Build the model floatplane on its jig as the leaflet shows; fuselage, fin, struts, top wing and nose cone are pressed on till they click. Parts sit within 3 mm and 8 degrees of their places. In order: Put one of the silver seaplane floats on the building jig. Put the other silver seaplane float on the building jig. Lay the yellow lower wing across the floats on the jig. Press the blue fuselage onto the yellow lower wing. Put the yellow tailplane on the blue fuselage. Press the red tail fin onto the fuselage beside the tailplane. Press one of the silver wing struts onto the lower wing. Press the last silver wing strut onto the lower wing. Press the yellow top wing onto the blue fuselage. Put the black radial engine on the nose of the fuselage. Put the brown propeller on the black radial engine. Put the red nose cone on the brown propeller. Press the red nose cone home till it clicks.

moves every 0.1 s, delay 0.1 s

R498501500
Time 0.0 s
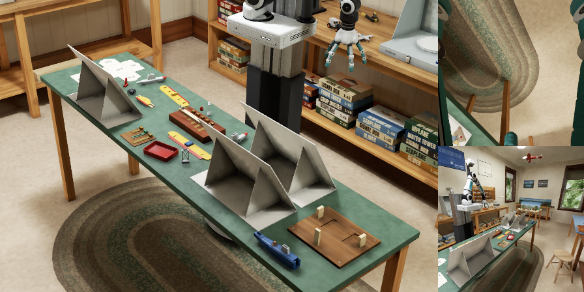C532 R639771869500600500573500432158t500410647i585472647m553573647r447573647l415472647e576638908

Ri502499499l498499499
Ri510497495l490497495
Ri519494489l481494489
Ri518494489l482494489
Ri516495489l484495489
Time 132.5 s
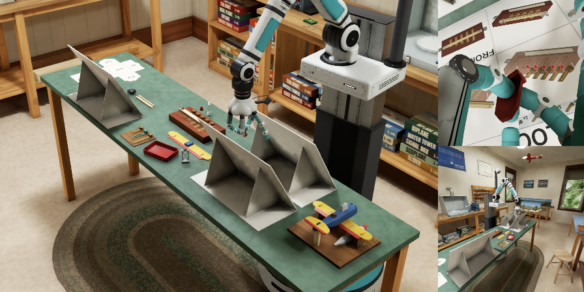C532 R523785736502600496437498423003t500491632i589471646m506507633r494508632l411471645e574648777

R517500478500494500500
R525499469500491499500
R529499464500489499500
R532499460500488499500
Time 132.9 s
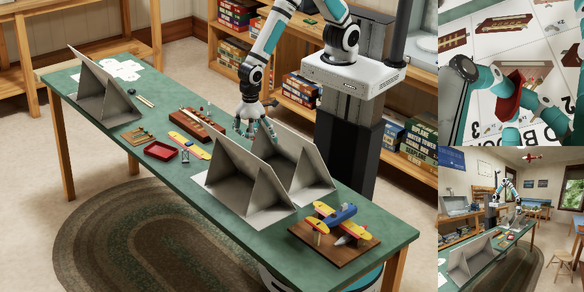C532 R532784726503600496445498417003t500491632i589471646m506507633r494508632l411471645e578648774

R533499459500487499500
R534500459500487499500
R534501460500488499500
R534501460499488499500t500509494m497490492r508492490
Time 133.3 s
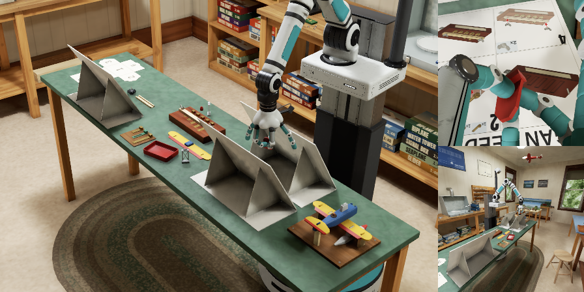C532 R547784709504600497462499408003t500491632i589471646m506507633r494508632l411471645e584649766

R535502461499487498500
R535502461499486498500r506493493
R536503461499486498500
R536505462499484498500
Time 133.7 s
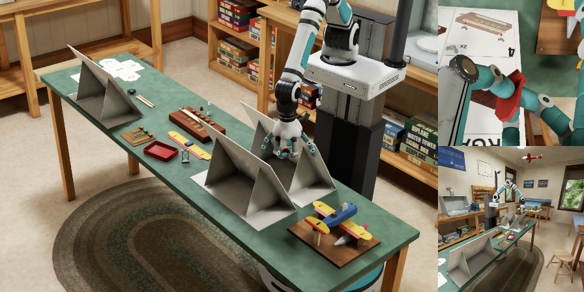C532 R563784692506600498481499402003t500491633i589471646m506507633r494508632l411471645e590652758

R534506463499482499500
R529507465499482499500
R524510467499482498500
R518514467498482498500
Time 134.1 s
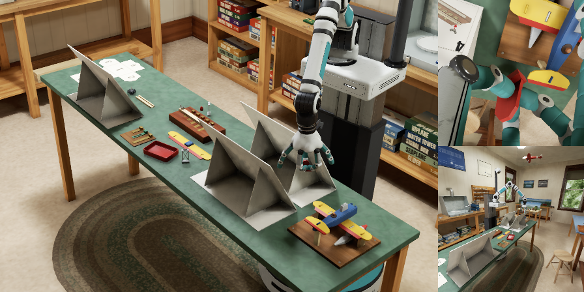C532 R578786676508600499507498400003t500492633i589471646m506507633r494508632l411471645e596658749

R513517466498482498500
R508519466498482498500
R504522466498482498500
R500523468498483498500
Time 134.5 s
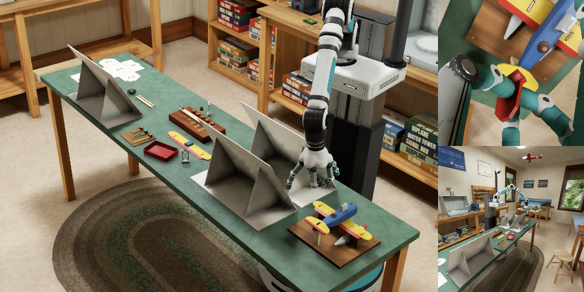C532 R584793662511599500534496406003t500492633i589471646m506507633r494508632l411471645e598669739

R499523470498484498500
R499521474498486498500
R499519478498489499500
R499518485499493499500
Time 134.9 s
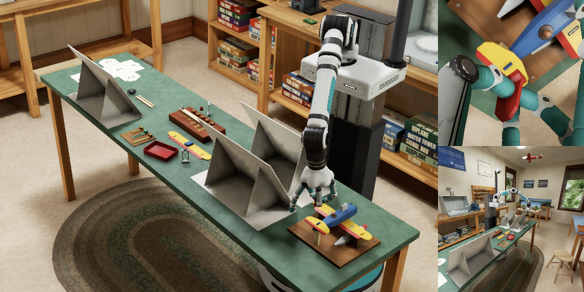C532 R584802650513599501555493416003t500492633i589471646m506507633r494508632l411471645e597684731

R499519491499496500500
R498520495499498500500
R498520498
R498514499
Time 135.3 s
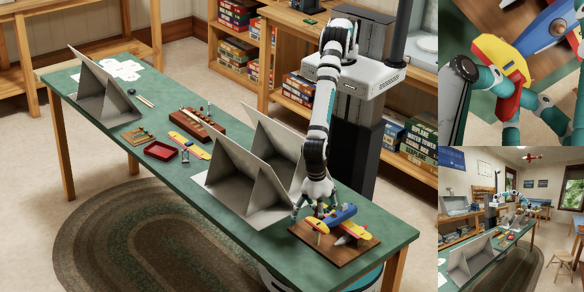C532 R584810647514599501559492420003t500492633i589471646m506507633r494508632l411471645e597694727

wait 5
R498502499
hold
R498502500
hold
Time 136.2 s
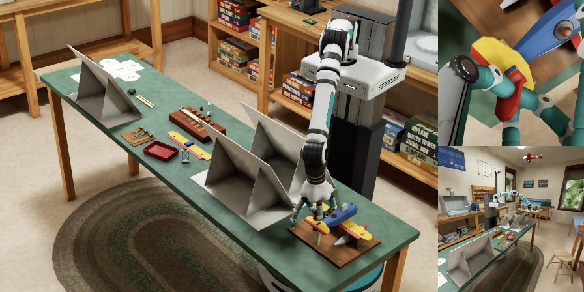C532 R584812647513599500559492420003t500492633i589471646m506507633r494508632l411471645e596696727

hold
R500507498
R502511498501501501500
R502509498
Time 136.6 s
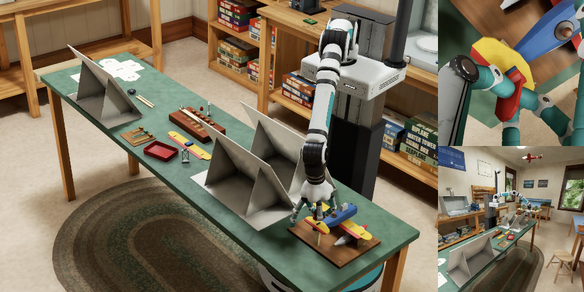C532 R584813647513599500559492420003t500492633i589471646m506507633r494508632l411471645e596696727

hold
hold
hold
R498503500
R499505500
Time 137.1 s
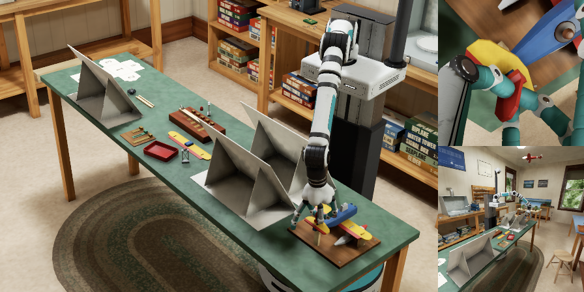C532 R585815646512599501559493419003t500492633i589471646m506507633r494508632l411471645e597698726

R499506500
R498507499
R498507499
R498507499
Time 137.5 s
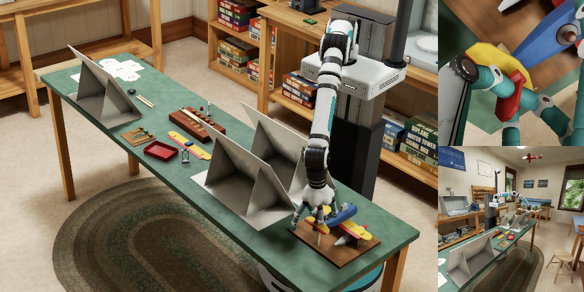C532 R585817647512599501559493419003t500492633i589471646m506507633r494508632l411471645e597699726

R499505499
hold
hold
hold
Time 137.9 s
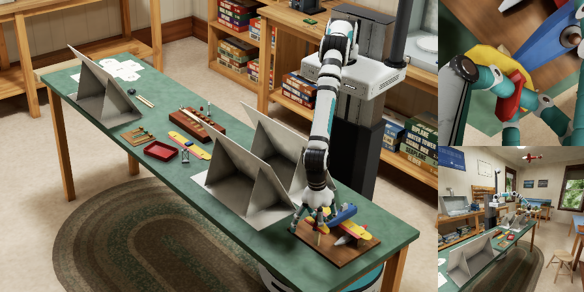C532 R585818647512599501559493419003t500492633i589471646m506507633r494508632l411471645e597700726

R498504499
R498506499
R498508499
R498509499
R499510499
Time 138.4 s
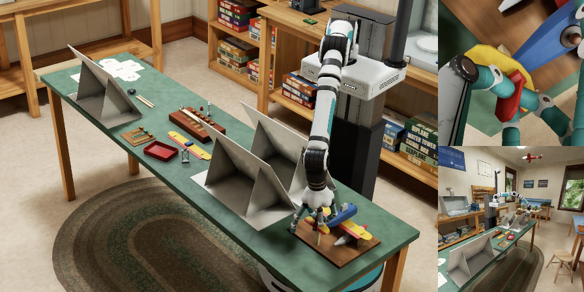C532 R585818646512599501559493419003t500492632i589471646m506507633r494508632l411471645e597701726

R499511500
R498511500
Rt500510493m493492493
hold
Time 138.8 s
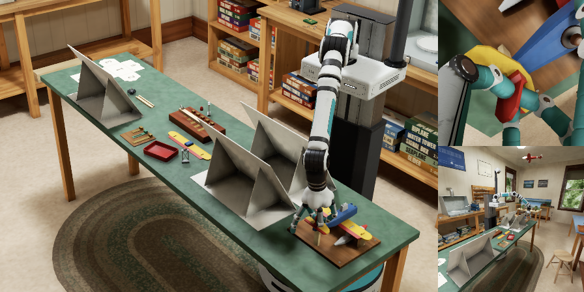C532 R585819646512599501559493419003t500492632i589471646m507508632r495508632l411471645e597701725

hold
R499509499t500505497m496495497r503496497
R499508499t500500501m500499500r500499500
R499506500t500499500m501500500r499500500
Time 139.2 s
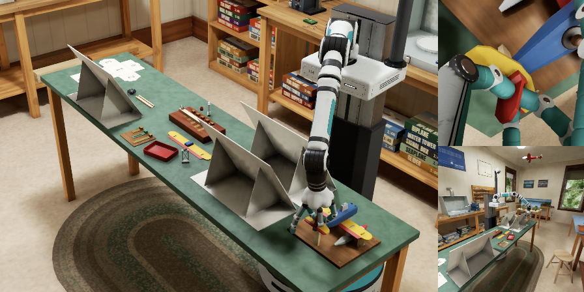C532 R585819646512599501559493419003t500492631i589471646m506508632r495508632l411471645e597701725

R499505500t500499500m501501500r499501500
R498504499t500498501
R498502499t500497501i502500499m501502500r499502501l498500499
R498500499t500493501i504499498m502504500r497505501l496499498
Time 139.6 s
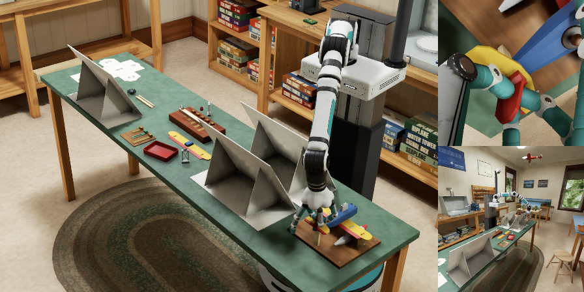C532 R585819646512599501559493419005t500491631i589471646m508508632r494509631l411471645e597701725

R499498499t500491501i513496492m502505500r497504501l486496493
R499490499t500495501i515495491r497504501l486495492
R499482499i515495490r498502501l487496492
R498477500i511496491l489496491
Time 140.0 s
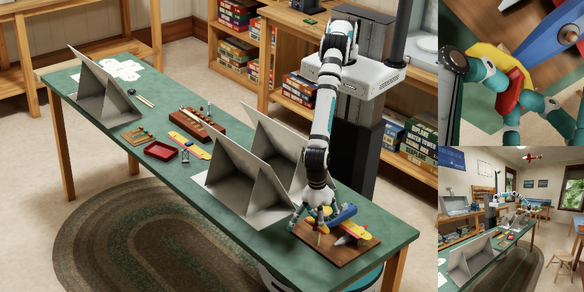C532 R585816646512599501559493419017t500483632i602467638m510513632r491513632l398467638e597699726

R497476501i508497493l491497493
R492477506
R486478512500501500500i504499497l497499497
R479477521500502500500
